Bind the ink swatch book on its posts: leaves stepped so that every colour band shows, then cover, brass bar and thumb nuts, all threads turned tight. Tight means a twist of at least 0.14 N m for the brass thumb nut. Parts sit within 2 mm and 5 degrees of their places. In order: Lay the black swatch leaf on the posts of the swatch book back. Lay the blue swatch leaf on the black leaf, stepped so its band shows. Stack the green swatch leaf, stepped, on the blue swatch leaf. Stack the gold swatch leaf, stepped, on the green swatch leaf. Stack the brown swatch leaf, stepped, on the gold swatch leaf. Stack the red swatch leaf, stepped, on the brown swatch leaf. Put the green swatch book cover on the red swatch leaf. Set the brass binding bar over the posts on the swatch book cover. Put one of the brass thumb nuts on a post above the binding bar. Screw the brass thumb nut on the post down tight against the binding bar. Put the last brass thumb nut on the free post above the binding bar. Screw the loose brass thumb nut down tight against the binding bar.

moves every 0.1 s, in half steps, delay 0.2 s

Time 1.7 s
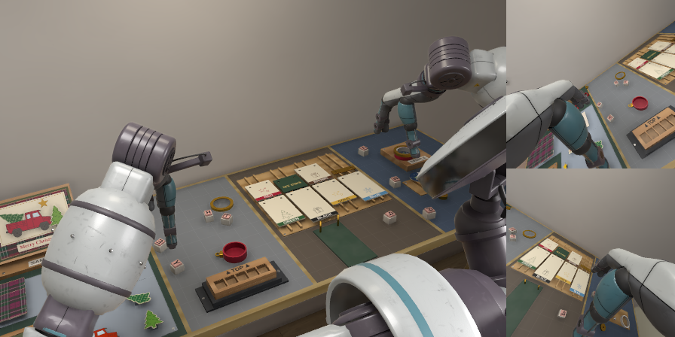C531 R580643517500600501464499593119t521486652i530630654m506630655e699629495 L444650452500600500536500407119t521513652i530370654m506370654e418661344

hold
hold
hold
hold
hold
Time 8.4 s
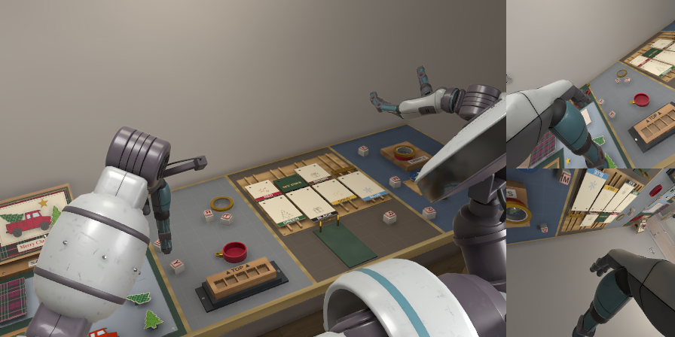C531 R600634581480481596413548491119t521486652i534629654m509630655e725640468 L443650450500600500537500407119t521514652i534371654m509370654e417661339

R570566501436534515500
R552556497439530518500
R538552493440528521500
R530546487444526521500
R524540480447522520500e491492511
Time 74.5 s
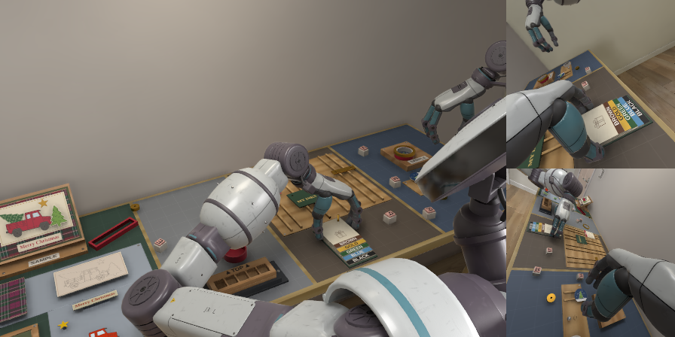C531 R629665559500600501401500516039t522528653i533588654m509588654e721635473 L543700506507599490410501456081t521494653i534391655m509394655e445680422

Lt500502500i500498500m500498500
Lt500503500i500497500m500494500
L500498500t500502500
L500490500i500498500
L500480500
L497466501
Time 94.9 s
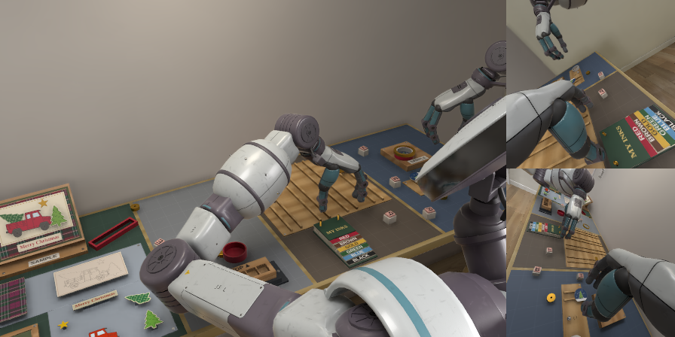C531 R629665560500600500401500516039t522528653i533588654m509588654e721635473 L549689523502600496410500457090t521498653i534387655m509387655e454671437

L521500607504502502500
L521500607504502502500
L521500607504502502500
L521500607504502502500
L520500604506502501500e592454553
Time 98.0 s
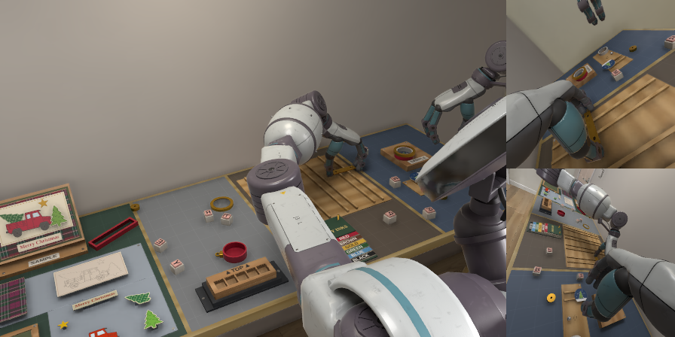C531 R629665559500600500401500516039t522528653i533588654m509588654e721635473 L561702584500600501407500463078t521493653i534395655m509393655e505647470

L500470500t500493500i500503500m500505500
L500456496
L493450477
L485452456
L475468429499498497500e388490462
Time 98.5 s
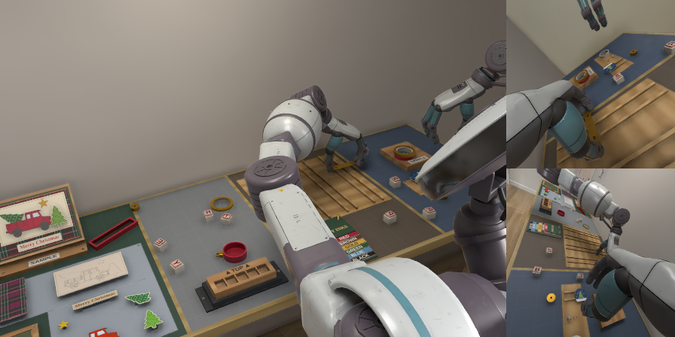C531 R629665560500600500401500516039t522528653i533588654m509588654e721635473 L560697583500600501407501463076t521491653i534395654m509393655e504644470

L471486410499496497500e372496448
L467498399498496499500e377502441
L470502398e392502439
L472502399496498498500
L469502400
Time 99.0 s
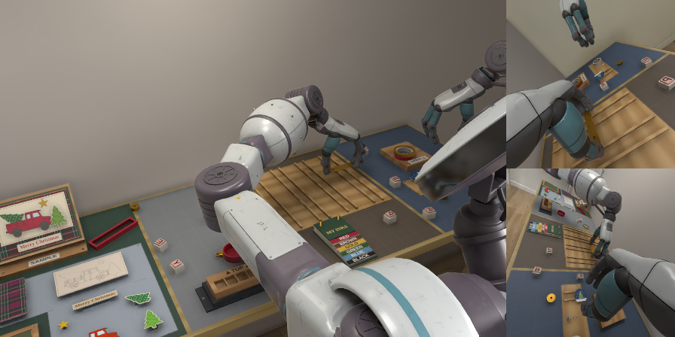C531 R628665559500600500401499516039t522528653i533588654m509588654e721635473 L555689564500600502408501461076t521491653i534395654m509393655e476642459

L469500400498498499500
L469502400498496499500e423498434
L469502400e429492434
L471500401496498500500e435494435
L473502410496498500500e444498439
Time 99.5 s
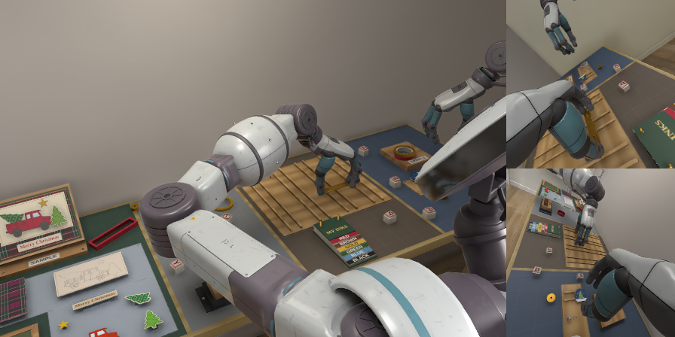C531 R628665559500600500401499516039t522528653i533588654m509588654e721635473 L547690538500600502409501458076t521491653i534395654m509393655e452642442

L476504423496498498500e452498442
L482508439496498498500e465500455
L486512454497498501500
L492512474
L497514492
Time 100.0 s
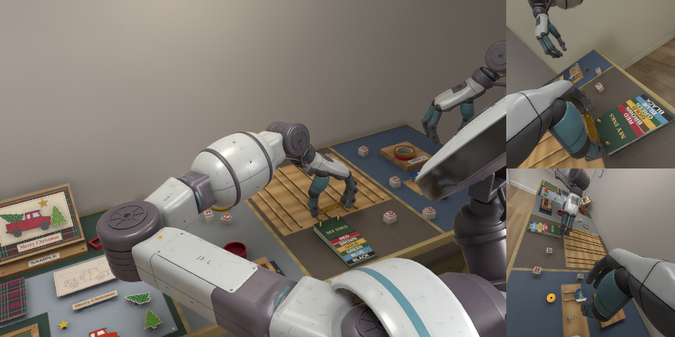C531 R628665559500600500401499516039t522528653i533588654m509588654e721635473 L540690515501600500410501456076t521491653i534395654m509393655e438641426

hold
hold
L500500500
hold
hold
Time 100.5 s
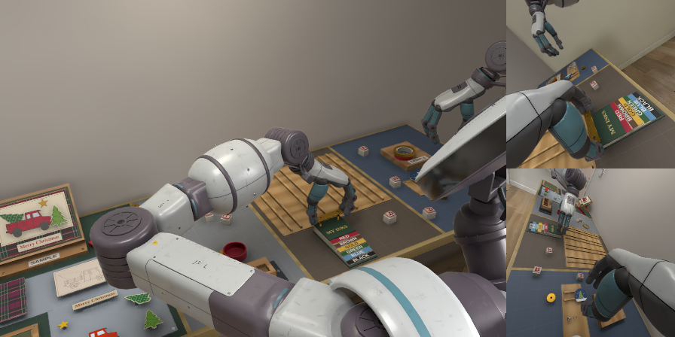C531 R629665559500600500401500516039t522528653i533588654m509588654e721635473 L539693512500600500410500456076t521491653i534395654m509393655e436642424

hold
L503502499
L503504499503502499500
L503506499504504500500
L503506499
L503508499
L500508500
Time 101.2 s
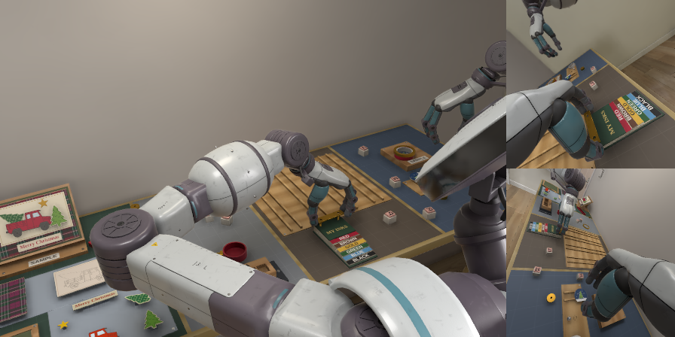C531 R628665559500600500401500516039t522528653i533588654m509588654e721635473 L540694512500600502409501458076t521491653i534395654m509393655e436643423

L499506502
L497504501
L498504499
L499504497
L501504498
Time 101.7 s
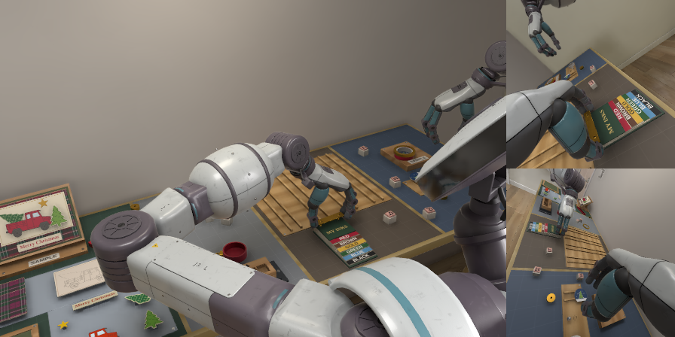C531 R628665559500600500401500516039t522528653i533588654m509588654e721635473 L540695512500600502409501458076t521491653i534395654m509393655e436644423

L502504501
L502504501
hold
hold
hold
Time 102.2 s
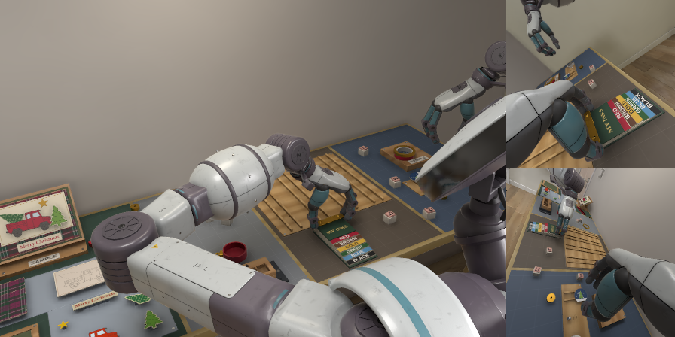C531 R629665559500600500401500516039t522528653i533588654m509588654e721635473 L540696512500600502409501458076t521491653i534395654m509393655e436644423

L500504500
L499510502
L500510500
L498508499t499495500i500501500m500503500
Lt500498500m500501500
L500506500t500501500i500501500m500499500
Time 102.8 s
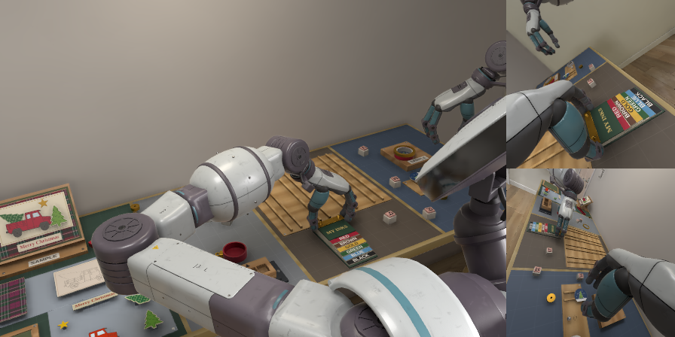C531 R629665559500600500401500516039t522528653i533588654m509588654e721635473 L540698512500600502409501458076t521491653i534395654m509393655e436645423

Li500500501
Lt500501500i500499500m500499500
Li500499500m500499500
Lt500503500i500497500m500497500
Lt500506500i500492500m500494500
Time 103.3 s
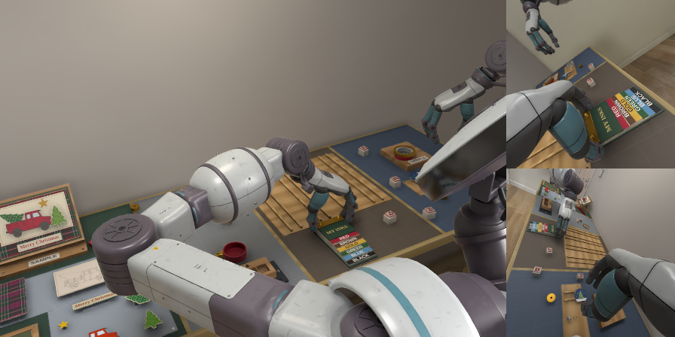C531 R628665559500600500401500516039t522528653i533588654m509588654e721635473 L540698512500600502409501457080t521493653i534393655m509392655e436646423

Li500493500m500495500
Lt500503500i500497500
R500502500i500499500m500499500 Lt501500500
R499510493500492500500t500502500 L500492500
R498518486500482500500t499500500 L501482498t500499500
R496532476500474500500 L503468495
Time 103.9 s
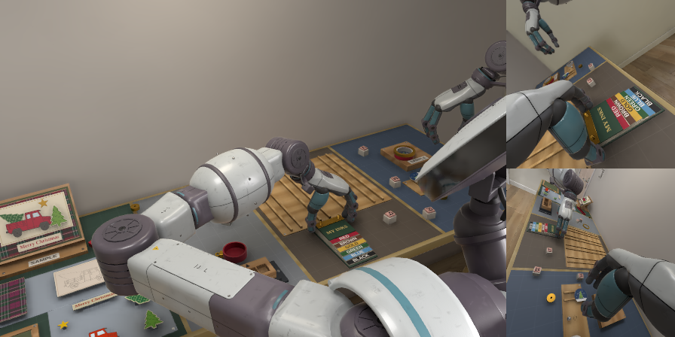C531 R628665559500600500401500516039t522528653i533588654m509588654e721635473 L540698512500600502409501458091t521498653i534386655m509386655e436646423

R495544467498468499500t500499500 L507458485t500497500i500501500m500502500e494474495
R493556457498466499500 L518462460504500502500t500494500i500505500m500505500e487470485
R492564450500466500500 L533476434509500504500t500491500i500508500m500508500e482474476
R492566450500466500500 L539490419513498506500t500489500i500510500m500510500e486480478
R493562457498466499500 L539498419514498509500t500489500i500510500m500511500e487484481
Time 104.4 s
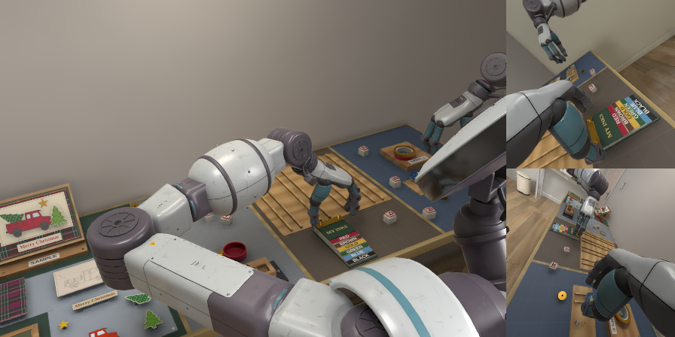C531 R627675552500600500400500491038t521529653i533587654m509587654e721638473 L542690508500600503410501457087t521495653i534388655m509388655e435641422

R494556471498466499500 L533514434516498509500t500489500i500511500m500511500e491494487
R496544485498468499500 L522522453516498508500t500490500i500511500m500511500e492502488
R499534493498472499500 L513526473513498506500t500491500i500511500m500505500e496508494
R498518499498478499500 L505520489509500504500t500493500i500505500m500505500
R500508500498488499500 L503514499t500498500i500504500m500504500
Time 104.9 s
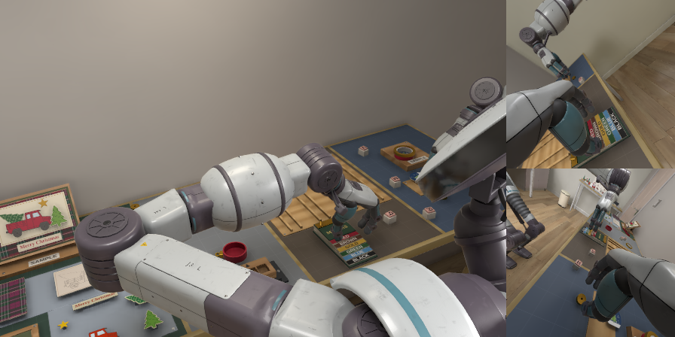C531 R626690542500600500408500461038t521528653i533587654m509587654e721642473 L551691490492598517410500456054t522479653i534404655m509405655e431638417

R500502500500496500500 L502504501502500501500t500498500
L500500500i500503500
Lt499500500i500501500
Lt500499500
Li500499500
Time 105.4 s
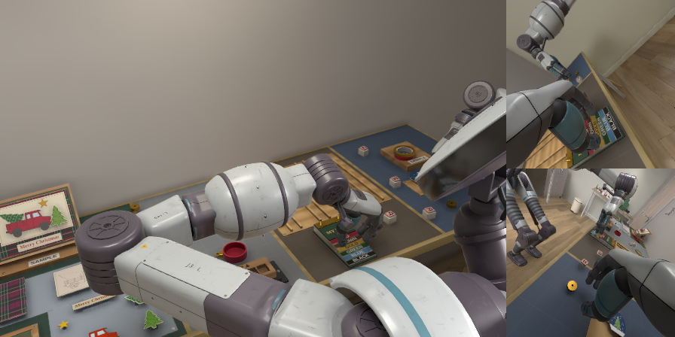C531 R626693542500600500413500451038t521528653i533587654m509587654e719643475 L551694489490597521411500455041t522473653i534412655m509411655e431639417

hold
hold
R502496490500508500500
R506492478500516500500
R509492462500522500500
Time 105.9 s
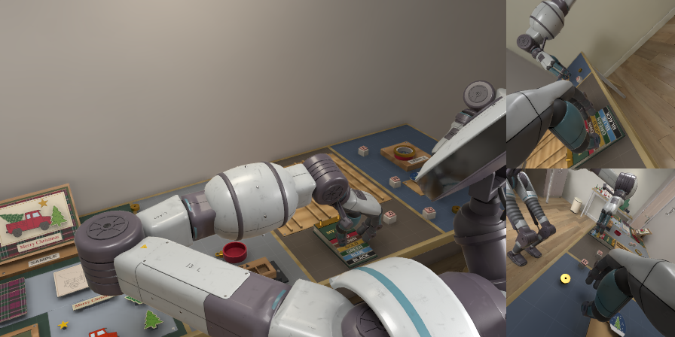C531 R626693542500600500413500451038t521528653i533587654m509587654e719643475 L551694489490597521411500455040t521472653i534412655m509411655e431639417

R512494450500528500500
R513500449499530502500
R511504457499530502500
R507506470499526502500
R504506482500518500500
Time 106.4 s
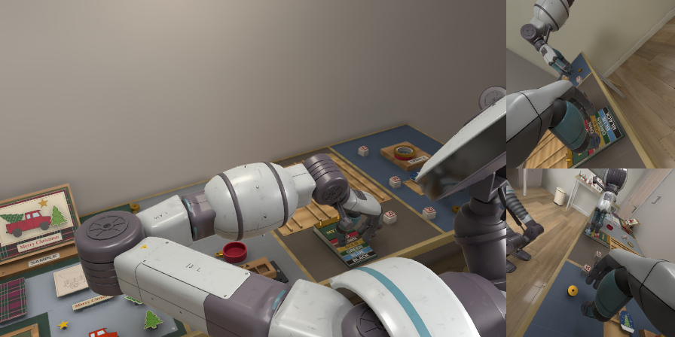C531 R628692532500600500404500471038t521528653i533587654m509587654e728641464 L551694489490597521411500455040t521472653i534412655m509411655e431639417

R502504492500510500500
R501502498
hold
hold
hold
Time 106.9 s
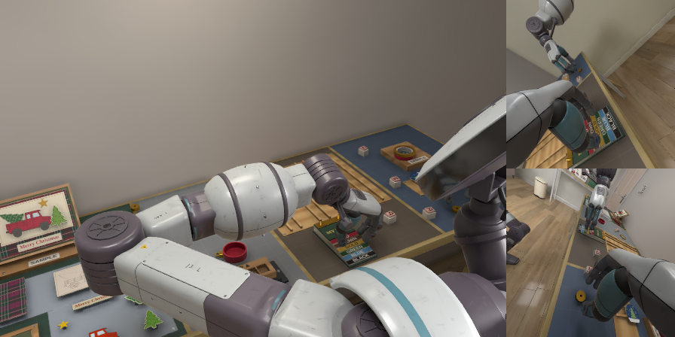C531 R629693527500600500401500486038t521528653i533587654m509587654e733639457 L551694489490597521411500455040t521472653i534412655m509411655e431639417

R501508494501500503500
R503518488
R504534486500500504500
R504542491499500506500
R503534495
R501520498501500503500t500501500i500499500m500499500
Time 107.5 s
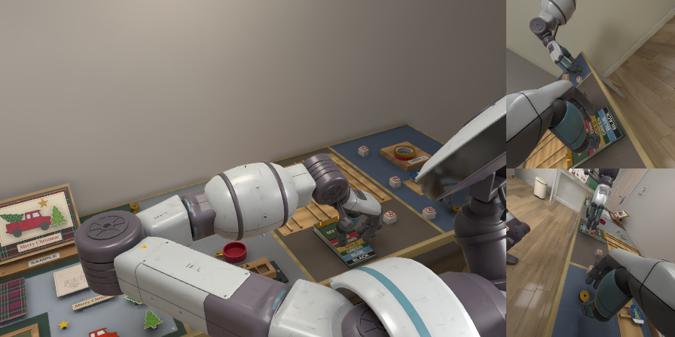C531 R629697526498600500401498486038t521528653i533587654m509587654e735640455 L551694489490597521411500455040t521472653i534412655m509411655e431639417

R500510500501500503500t500505500i500496500m500495500
Rt500508500i500492500m500492500
Rt500511500i500490500m500490500
Rt500512500i500489500m500490500
R497512501t500513500i500496500m500495500
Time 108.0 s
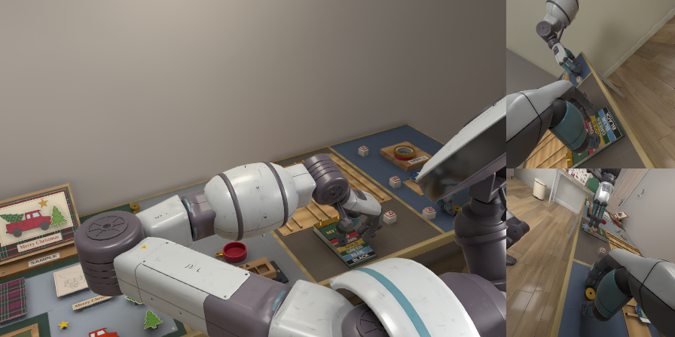C531 R630701525496600500401496486033t521529653i533583654m509583654e735640454 L551694489490597521411500455040t521472653i534412655m509411655e431639417

Rt500507499i500496500m500496500
Rt500504499i500499500m500499500
Rt501506498i500497499m500497499
Rt501510497i499496498m500496498 L501502503
R497504501 L501508503
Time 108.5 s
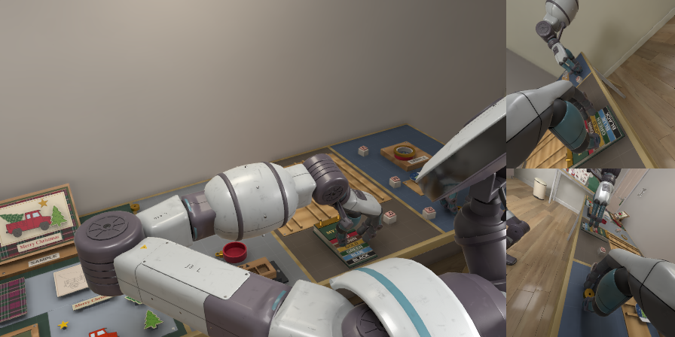C531 R630701525496600500401496486018t521536654i534574655m509575655e735640454 L551694489490597521411500455040t521472653i534412655m509411655e431639417

R497494501t501511497i499496499m500496498 L499514502
R497474501t501510498 L499520502
R500452500 L500520500
R500434500500496500500 L501518498
R495422497500492500500 L498516499
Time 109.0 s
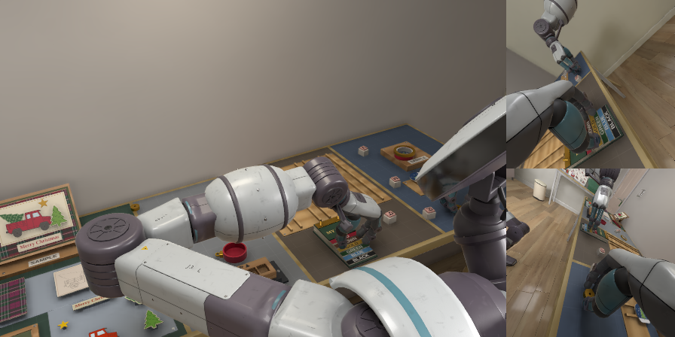C531 R629699525496600500401496486016t521537653i534574654m509574654e735640454 L551697489490597521411500455040t521472653i534412655m509411655e431641417

R471420496500486500500e485490528 L498520499
R444430492498484499500 L497522501t501500500
R415458489498482499500
R399486484498482499500 Lt503500501
R394502482500482500500 Li500499500
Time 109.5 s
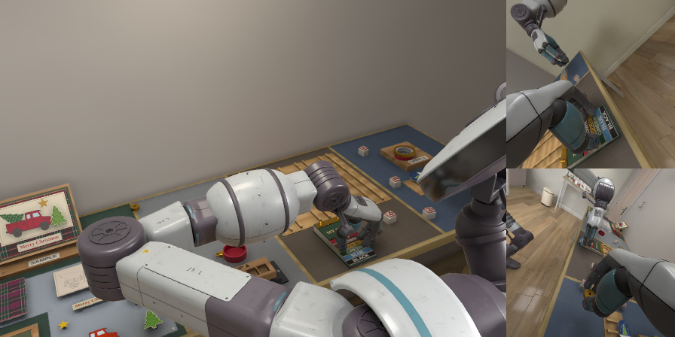C531 R624679523495600500403496477016t521537653i534574654m509574654e732638459 L552698489489597522411500455040t519473653i533412654m509411655e432642417

R392502481499482502500e442506568 Lt504500501
R392502481499482502500e435502569
R391500483500484500500e431504568 L497522503500502500500i501498501
R391500483500484500500e425506567 Lt505500501
R392502481500482500500e416506567
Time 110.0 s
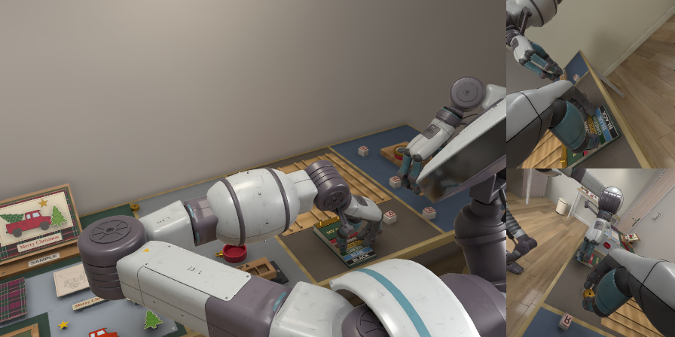C531 R596677518496600499408496461016t521537653i534574654m509574654e716640478 L552698489489597521411500455040t519473653i533412654m509411655e432642417

R394502482499482502500e417506561 Lt505499500
R394502482499482502500e411504558
R394502482502484501500e407504554
R392502481502484501500e404504551 Li501497501
R392500481499482502500e399502546
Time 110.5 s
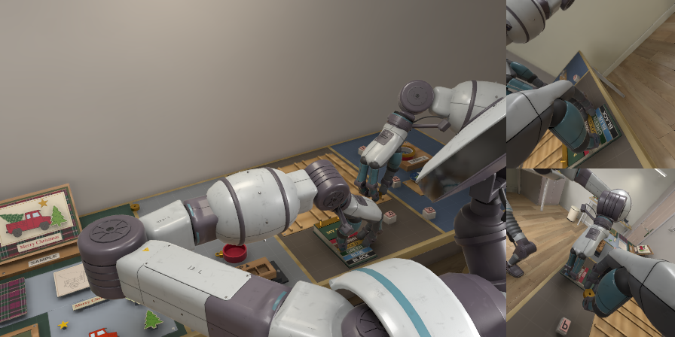C531 R568677512496600498416496446016t521537653i534574654m509574654e693641496 L552698489489597522410500456040t521473653i534413654m509411655e432642418

R396504483499482502500e398502541
R410518485502484501500e413508531 L497522501
R431536488502484501500e426518521
R462544496500482500500e453524511 Lt503500500i500497500
R487544500500482500500e473522505
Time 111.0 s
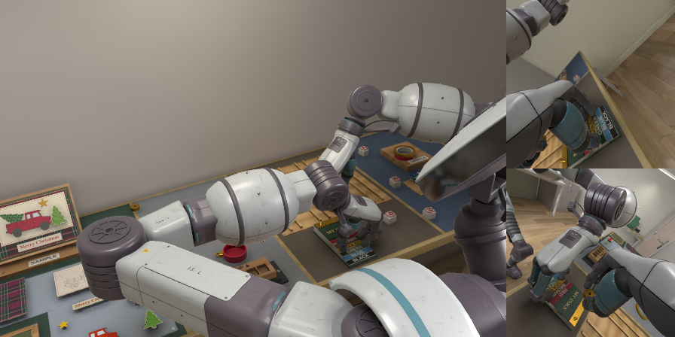C531 R540678507497600498425496434016t521537653i534574654m509574654e667642507 L552698489490597522410500456040t522472653i534412655m509411655e432642417

R497536501499486502500e488520501
R501522503501490503500 Li501497501
R501510503 Lt503500501
R499506502
Li501496501
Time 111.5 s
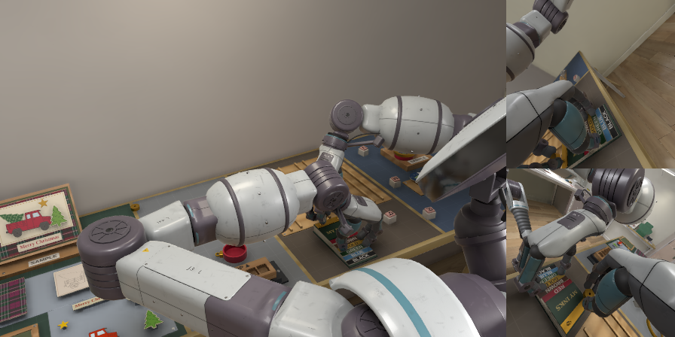C531 R535688506496600498435496424016t521537653i534574654m509574654e659647509 L552698489489597522410500456040t522472653i533412654m509411655e432642417

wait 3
Lt503501500
R500504504498498499500
hold
hold
Lt502501501
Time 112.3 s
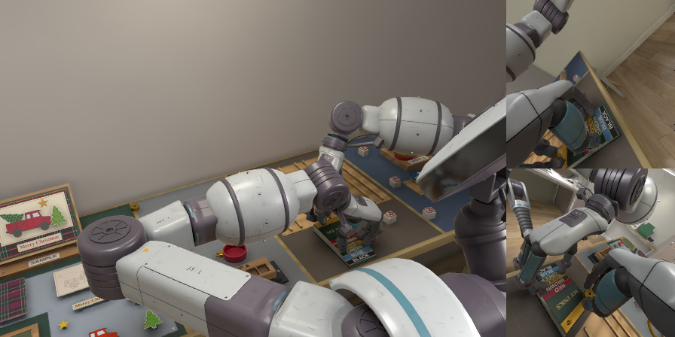C531 R535688506496600498436496423016t521537653i534574654m509574654e659648509 L552698489489597522410500456040t522472653i534412654m509411655e432642417

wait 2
Re499480502
Rt500508498m500495498e501462503 Lt502502501
Re504456502
Li501496502
hold
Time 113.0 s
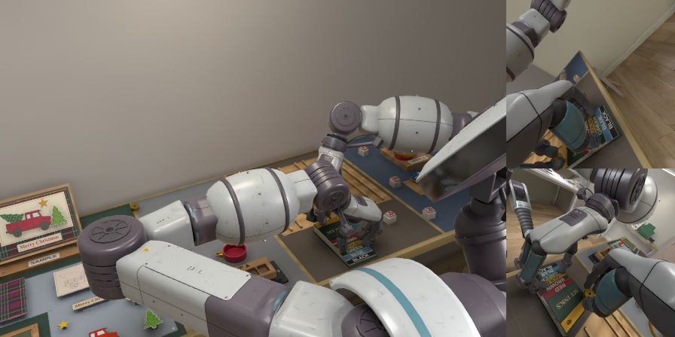C531 R535689506496600497437496423016t521537653i534574654m509574654e659644509 L552698489489597522410500456040t522472653i534412654m509411655e432642417

Lt503502500i501496501
hold
hold
hold
R498502510
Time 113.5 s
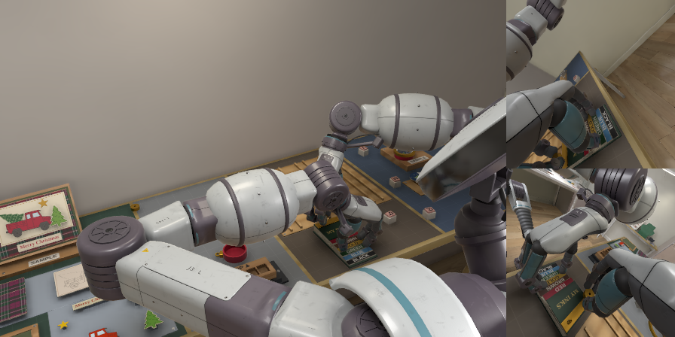C531 R535688506496600497437496423016t521537653i534574654m509574654e659641509 L552698489490597522410500456040t521472653i534412655m509411655e432642417

R497502516497500497500e488494503
R495504515e488494503
R496504514496500498500e488498503
hold
hold
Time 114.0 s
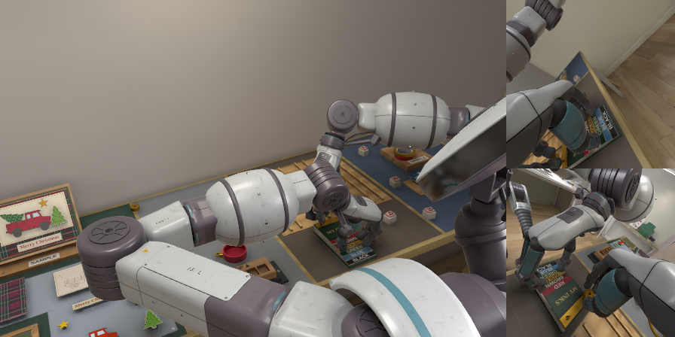C531 R534689508498600496436495423016t521537653i534574654m509574654e657640510 L552698489490597522410500456040t521472653i534412655m509411655e432642417

hold
R498504504
R497508505 Lt503502500i501496500
R497508505
R497508505
R500510504 Lt503502501
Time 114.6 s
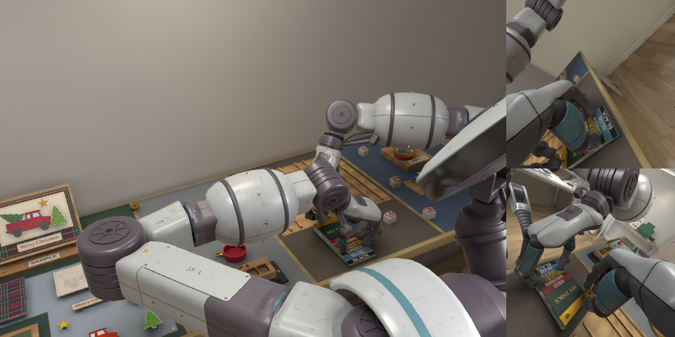C531 R534689509498600495436495423016t521537653i534574654m509574654e656640510 L552698489490597522410500456040t521472653i534412655m509411655e432642417

R500510504
R499508502
R498508499498500499500
R500510500
R501512503 Lt503502501
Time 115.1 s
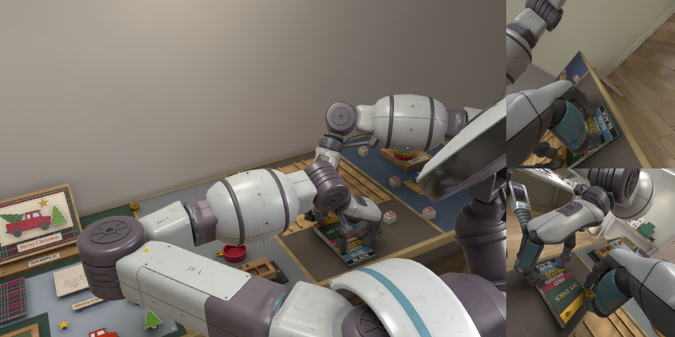C531 R534691509498600495436495423016t521537653i533574654m509574654e656641510 L552698489489597522410500456041t521472653i534411654m509411655e432642417

R501516503 Li500497501
R501520503500506500500
R501520503500538500500e542498491
R502516501500564500500e567486484
R502510501499550502500e552486487
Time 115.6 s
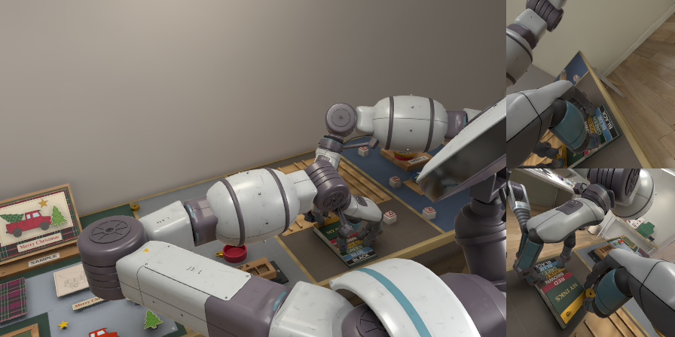C531 R534692509497600495435494424016t521536653i533573654m509573654e657642510 L552698489489597522410500456041t521472653i534411654m509411655e432642417

R502510501499524502500 Li501497502
hold
R499510502t502510498
hold
hold
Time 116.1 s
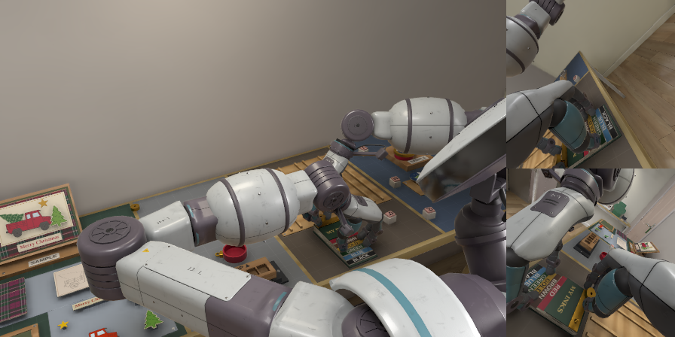C531 R534692509496600496414494450016t520536653i533573654m509573654e667639507 L552698489490597522410500456041t522473654i533412655m509411655e432642417

R499504502 Li501496500
R499500502501500498500
R498500499507500499500
R498500495516500499500 Lt502501500
R499498493521500498500 Lt502500500i501497500
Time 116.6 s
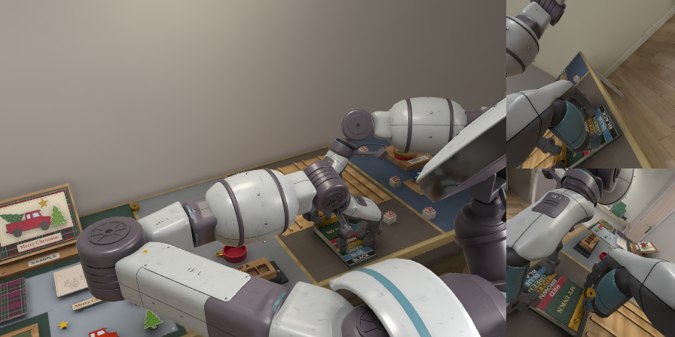C531 R534692509496600496414495450016t521537653i534574654m509573654e666639507 L552698489490597522410501456041t522473654i534411655m509411655e432642417

R498498495520500500500
R499502497513502500500
hold
Li501498501
Lt501500500
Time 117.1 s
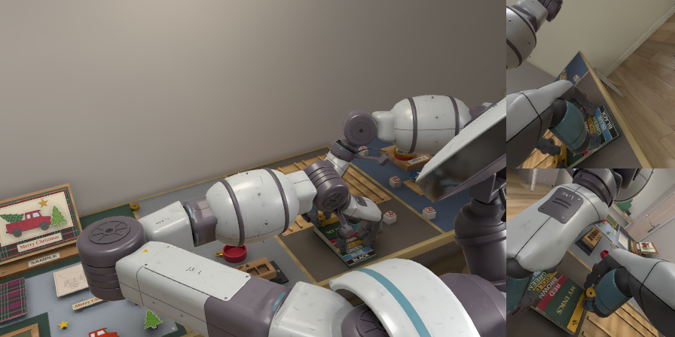C531 R534692508497599512413503450016t521537653i534574654m509573654e668635507 L552698489489597522410500456041t522473653i534411654m509411655e432642417

hold
hold
R498502504502498501500 Li501498501
R500504504504500502500 Lt501499501
R501506503
R501506503
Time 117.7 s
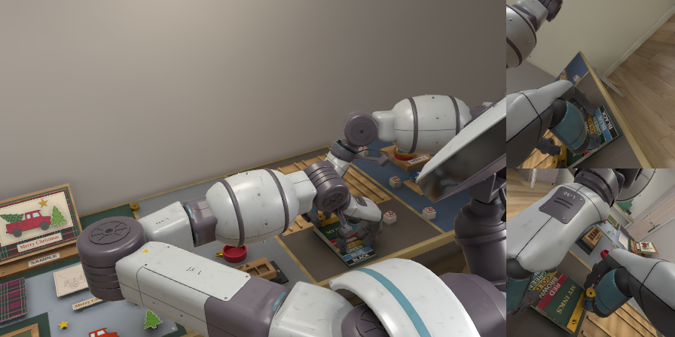C531 R534692508496599513414503450016t521537653i534574654m509573654e668634507 L552698489490597522410501456042t522473653i534411655m509411655e432642417

R498506504 Lt501499500
R497506503
R499506502
R501508503
R501510503
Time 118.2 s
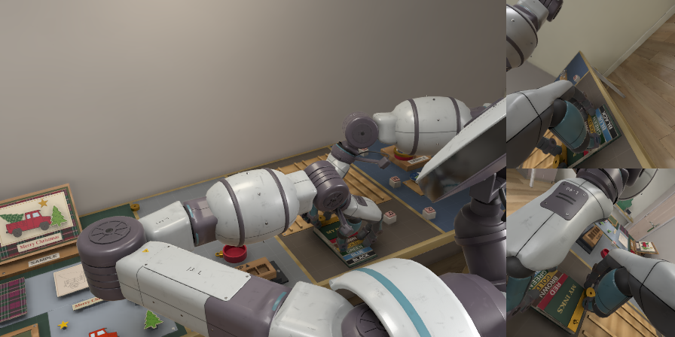C531 R534693508496599514413503451016t521537653i534574654m509573654e668635507 L552698489490597522410500456041t521473654i534411655m509411655e432642417

R499512502 Li501499501
R499510502500512500500e505490498
R498508504500526500500e508484497 Li501499500
R498508504499532502500e513486495 Lt501498500
R498508504499530502500e511488496
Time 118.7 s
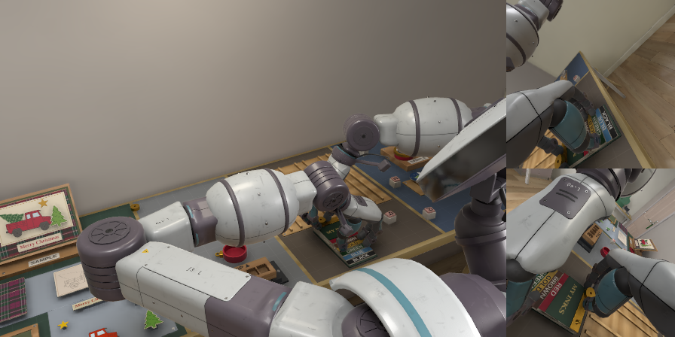C531 R534694508497599514410504456016t520537653i534574655m509574654e668634507 L552698489490597522410501456041t521473654i534412655m509411655e432642417

R498508504499520502500 Lt502498499i500499500
Rt504509498i499494498m499496499
hold
hold
Li500500501
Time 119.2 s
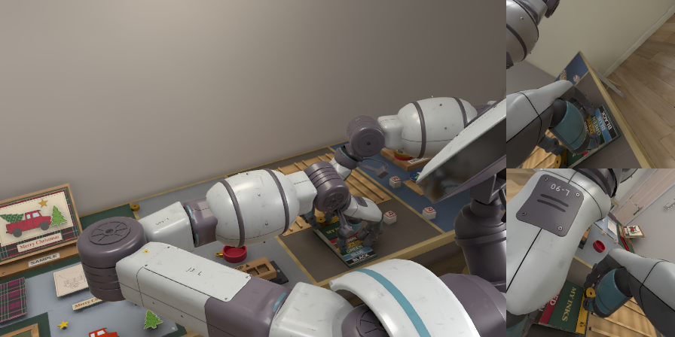C531 R534694508500599515404504472016t520537653i534574654m509573654e670631506 L552698489490597522410501456041t521473653i534411654m509411655e432642417

hold
Rt503507499i499496499m500497499 Lt502498501
Rt501502500i500499500m500499500
Rt500499500i500501500m500501500 Lt501499501
hold
Rt500499500i500501500m500501500
Rt500499500i500501500m500501500
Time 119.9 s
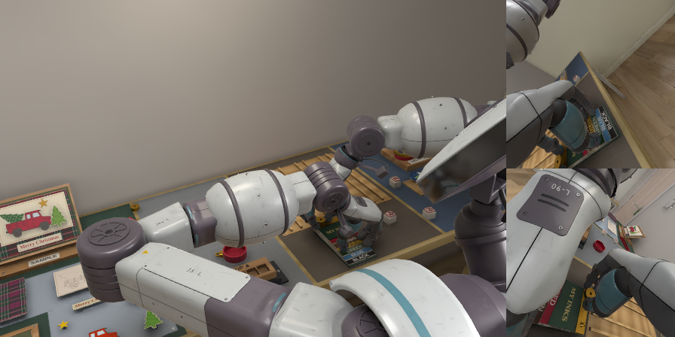C531 R534694508500599515404504472018t520536654i534574655m508574655e670631506 L552698489490597522410501456039t522471653i534411655m509411655e431642417

Rt500496500i500503500m500504500 Lt501500500
Rt501493500i500509500m500510500
Rt502492500
Rt502492500
Rt502494500 Lt501501500
Rt502496500m501500500
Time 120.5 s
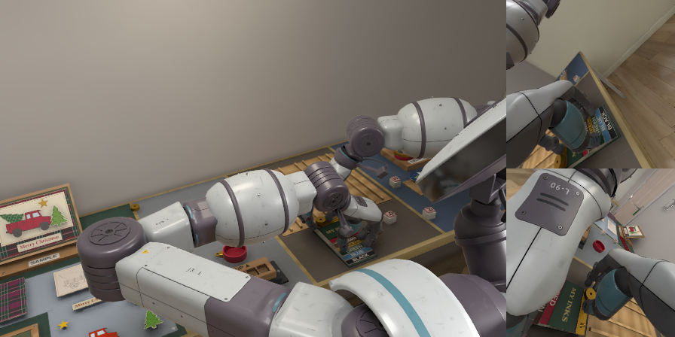C531 R533694508499599515404503472030t520532653i534582655m508583655e670631506 L552698489490597522410501456040t521472653i534412655m509411655e432642417

R501508503497500501500
R502508505489500499500t502498501
R502508505483500499500 Li501499500
R501510507480500500500t503499501 Lt501501500
R502512505479500502500
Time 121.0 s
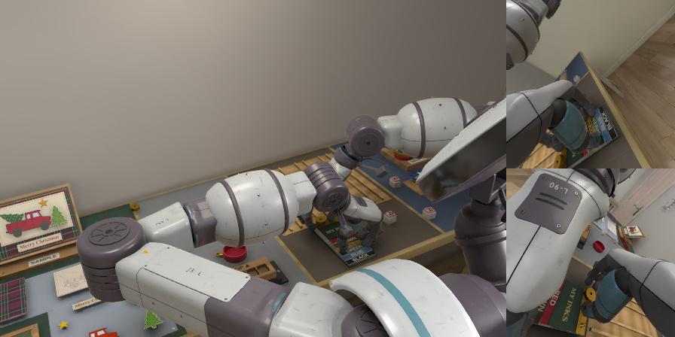C531 R534694508499599512404503472036t521528652i534584655m509584655e670632506 L552698489490597522410501456040t521472653i533412655m509411655e431642417

hold
R501512503493500501500t503500501
hold
hold
Rt504500501
